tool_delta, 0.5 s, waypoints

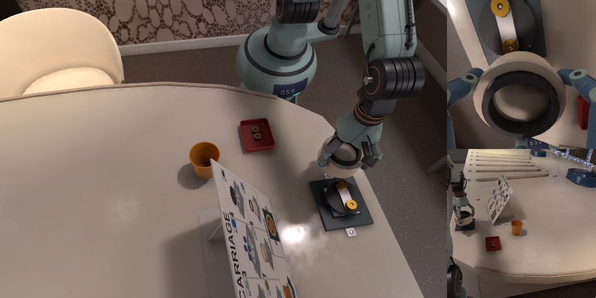R 301 602 371, 0 100 0, -83 0 56, 99, tips 0 -60 147, 50 28 146, -48 28 146. Base. Camera 723, 0 84 54, 100 -1 0

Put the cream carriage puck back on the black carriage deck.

R556441517500500500485t500517500i477485497m522488497 B500500500
